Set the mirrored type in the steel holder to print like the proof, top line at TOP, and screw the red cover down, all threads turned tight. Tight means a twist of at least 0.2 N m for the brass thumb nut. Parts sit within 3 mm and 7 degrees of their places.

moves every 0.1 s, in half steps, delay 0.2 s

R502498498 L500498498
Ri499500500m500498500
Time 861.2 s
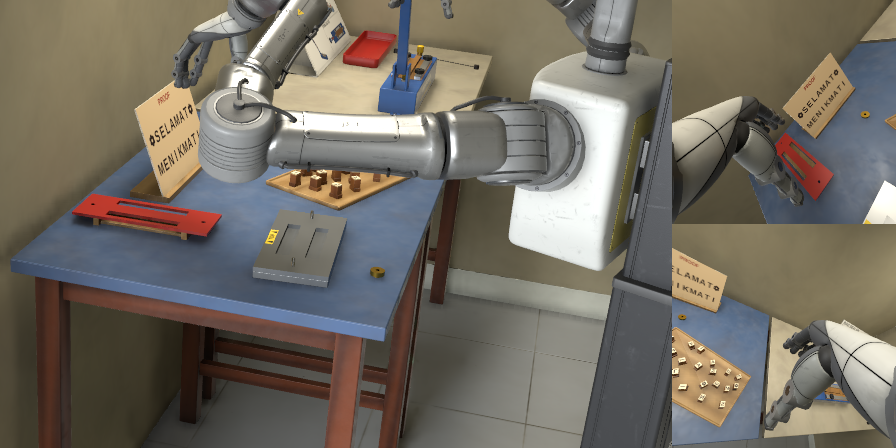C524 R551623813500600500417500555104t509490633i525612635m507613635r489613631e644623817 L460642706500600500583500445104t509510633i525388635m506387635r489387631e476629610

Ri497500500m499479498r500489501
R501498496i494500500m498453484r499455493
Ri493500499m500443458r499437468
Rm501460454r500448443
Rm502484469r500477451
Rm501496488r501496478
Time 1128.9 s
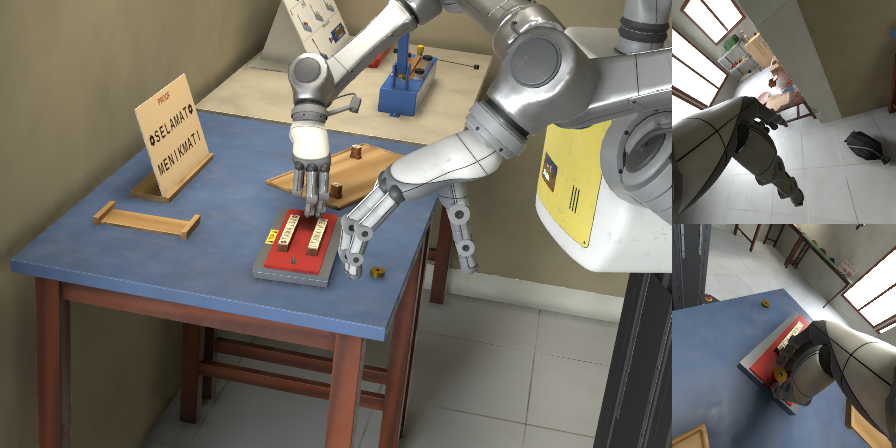C524 R504695713499600499528500404029t515528634i526573636m507573635r489544571e559602770 L527623509500600500599500516104t509510633i525388635m506387635r489387631e638553493

R500496498502384498500
R502498498502384498500
R502498498502382498500
R502498498502382500500
R503498496502382500500e446502463
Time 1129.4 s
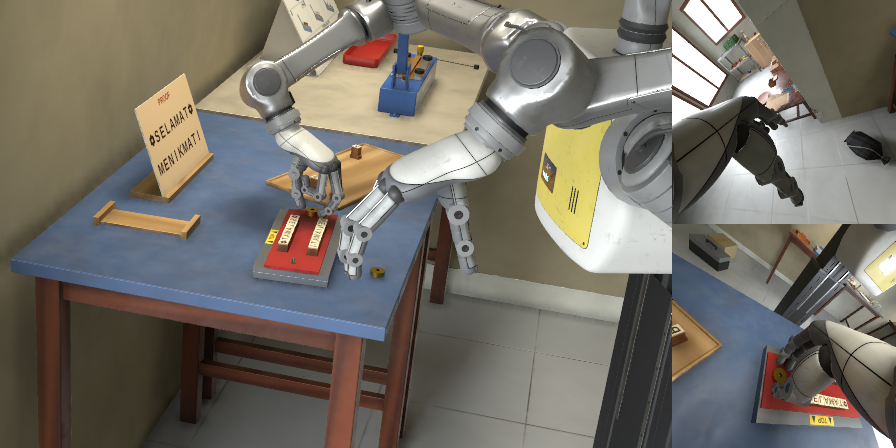C524 R504695713500600499597500477029t515528634i526573636m507573635r489544571e539610761 L527623509500600500599500516104t509510633i525388635m506387635r489387631e638553494

R502498498504382501500
R502496498504382501500
R502496498502384500500
R502498498502384500500e484476487
R502500500502382500500
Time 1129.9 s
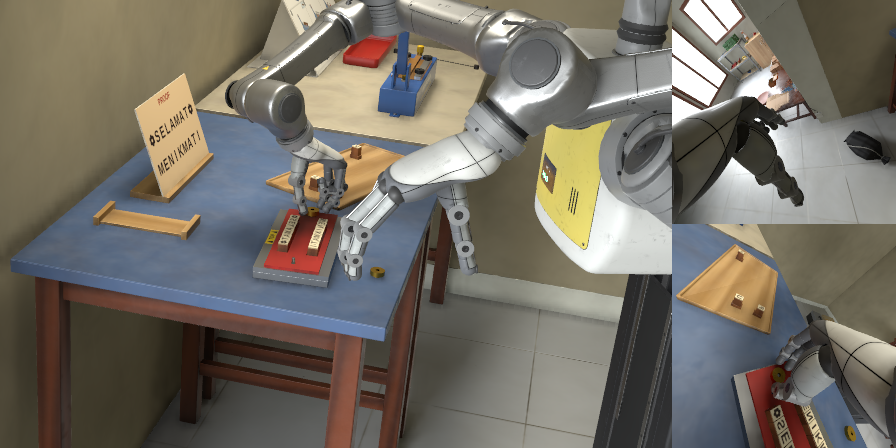C524 R505695712500600499568501573029t515528634i526573636m507573635r489544571e530609754 L527623509500600500599500516104t509510633i525388635m506387635r489387631e638553494

R502498500502382500500
R504498501500384500500
R504498501500382502500
R502502500500384502500
R502504500500392502500
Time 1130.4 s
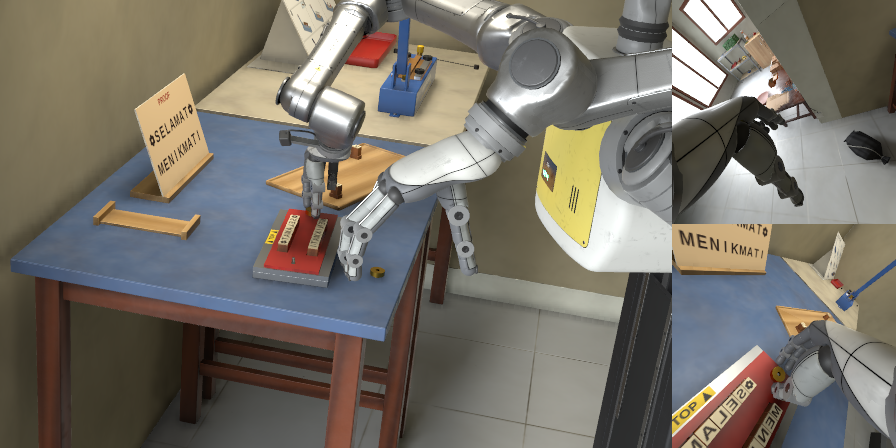C524 R505695713500600500469500595029t515528634i526573636m507573635r489544571e536601758 L527623509500600500599500516104t509510633i525388635m506387635r489387631e638552494

R504502501500416502500
R504500501500446502500
R502498498500474500500
hold
hold
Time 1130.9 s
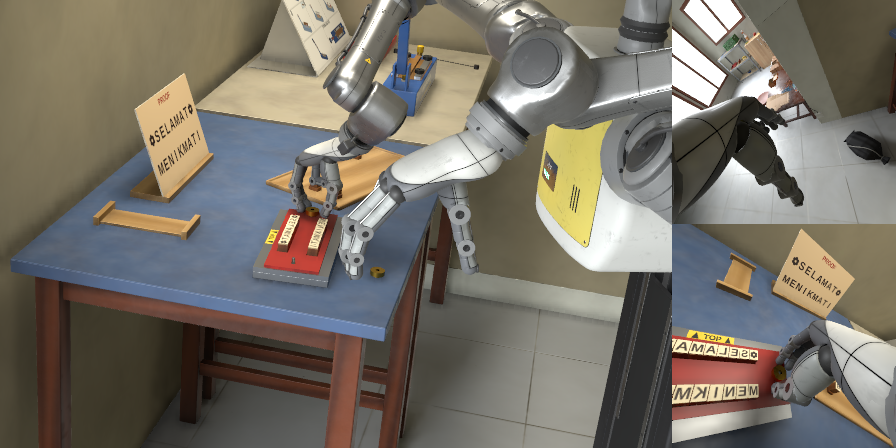C524 R505696713500600501418500557029t515528634i526573636m507573635r489544571e549595765 L528623509500600500599500516104t509510633i525388635m506387635r489387631e638552493

R502500500498500502500
hold
hold
R502498500t500502501i500497500m500498501
Rt501505501i500494500m500495501
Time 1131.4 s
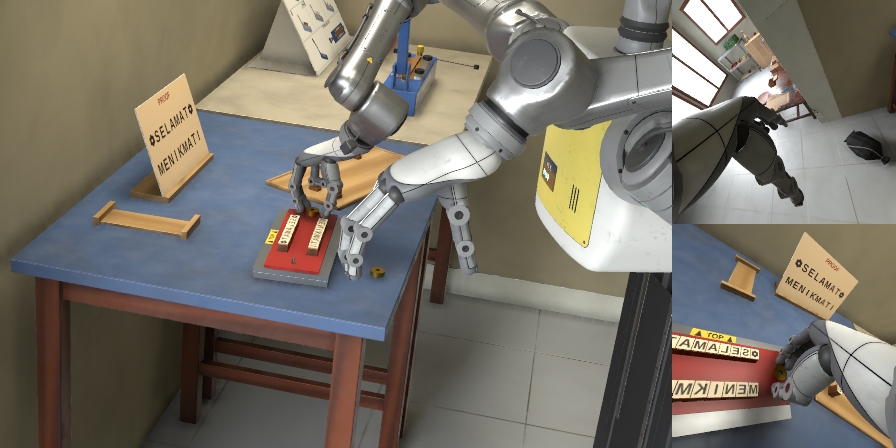C524 R505696713500600500418500557029t515528634i526573636m507573635r489544571e550595765 L527623509500600500599500516104t509510633i525388635m506387635r489387631e638552493

Rt501508500i500494500m500492500
hold
Rt501506500i499499500m500495500
Rt500505499i499495499m500498499
Rt501512496i498491497m500495497r500500497
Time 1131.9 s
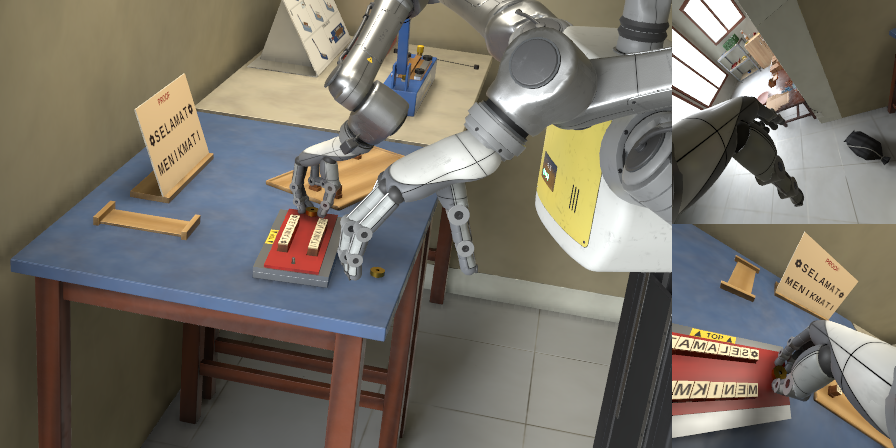C524 R505696713500600500418500557018t516534635i526570636m507566636r489544571e550595765 L527623509500600500599500516104t509510633i525388635m506387635r489387631e638552493

Rt501514495i499490497m500494497
Rt501512496i499492497m500495497r500500497
Rt501512496r500500497
R502498498500508500500t501512496i498492498r500500497
R502498498500530500500t501512496r500500497
R502498498500556500500t501513496r500501497e446518475
R500498498500584500500t501514496i498489497m499494498r500501497
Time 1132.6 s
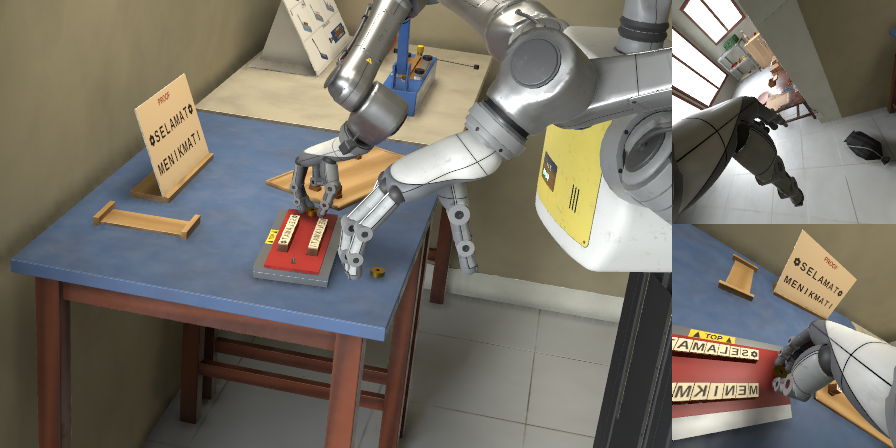C524 R505696713500600500423500564016t516535634i526569636m507566635r489544565e548596764 L527623509500600500599500516104t509510633i525388635m506387635r489387631e638552493

R500498498500606498500t501516495m499493498r500501497
R500498498502616498500t501516495
R500498500502618498500t501517495m500495498r500501498
R502498500500618498500t501517495e464528474
R502498500500618500500t501517495r500501499
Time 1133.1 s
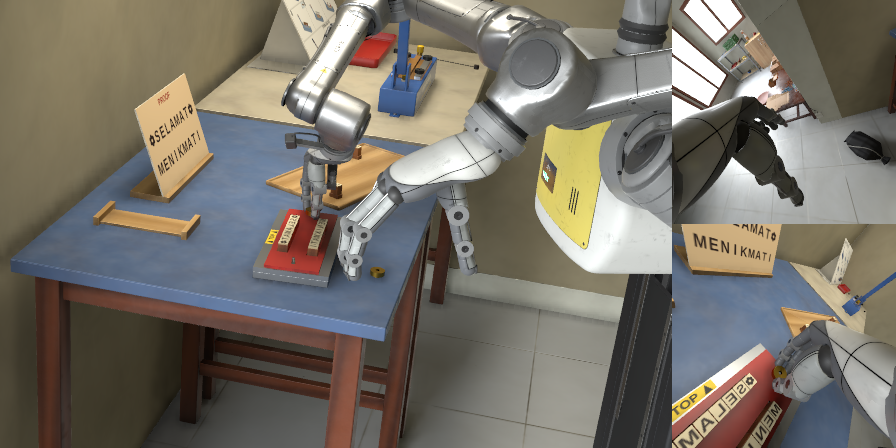C524 R505696712500600500504500600016t516534634i526568636m506564635r489545561e532605755 L527623509500600500599500516104t509510633i525388635m506387635r489387631e638553494

R500498500500616500500t501518494
R500498502500616500500t501517494
R502498502500618500500t501517494
R502498502500618500500t501517494
R502498502498618500500t501518494
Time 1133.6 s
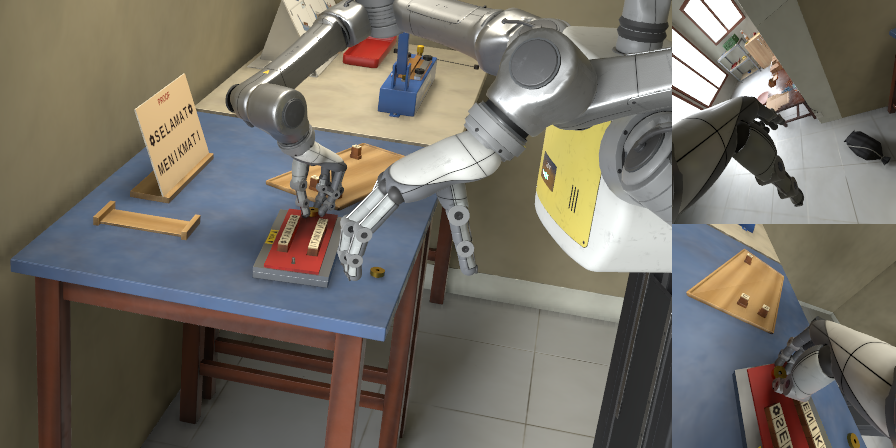C524 R504696712500600501589500546016t516534634i526567636m506564634r489546560e531611755 L527623509500600500599500516104t509510633i525388635m506387635r489387631e638552494

R501498504498618500500t501518494e549494532
R503498505498616500500t501518494
R504498503500618502500t501518494
R504498503500618502500t500518495
R505498505498618502500t500518495m500497499
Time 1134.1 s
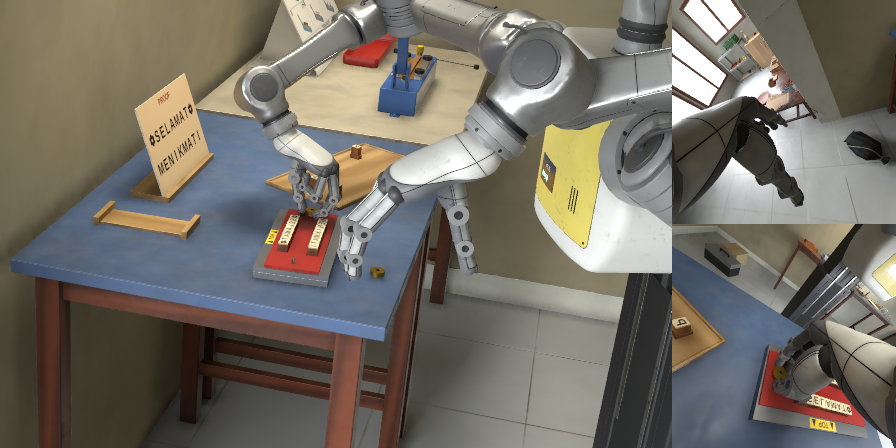C524 R504696712500600501584500445015t516534634i526567636m506564634r489546560e544610763 L527623509500600500599500516104t509510633i525388635m506387635r489387631e638553494

R505498503498618502500t500518494
R505498503500618502500t500518494
R505498503500618502500t500518494
R505498503498610502500t500518494
R506498501498584502500t500518494m500496498
